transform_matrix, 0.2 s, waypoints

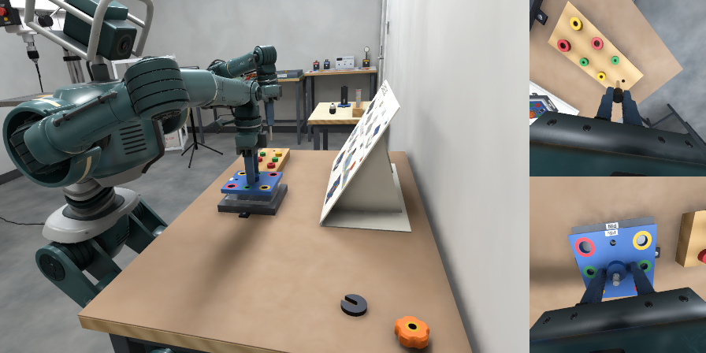R 390 41 74, 0 -1 -100, -10 99 -1, 44. L 362 352 145, 1 0 -100, -50 87 -1, 17. Base. Camera 658 -742 395, -27 89 -37, 96 26 -7
right matrix: -0.995 -0.103 0.002 0.390 -0.103 0.995 -0.008 0.041 -0.001 -0.008 -1.000 0.074; gripper: 0.044
left matrix: -0.867 -0.499 0.013 0.362 -0.499 0.867 -0.002 0.352 -0.010 -0.009 -1.000 0.145; gripper: 0.017
base: 0.000 0.000 0.000

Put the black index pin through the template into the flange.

right matrix: -0.995 -0.103 0.001 0.390 -0.103 0.995 -0.007 0.040 -0.001 -0.008 -1.000 0.083
left matrix: -0.867 -0.499 0.011 0.358 -0.499 0.867 -0.002 0.304 -0.009 -0.007 -1.000 0.162; gripper: 0.000
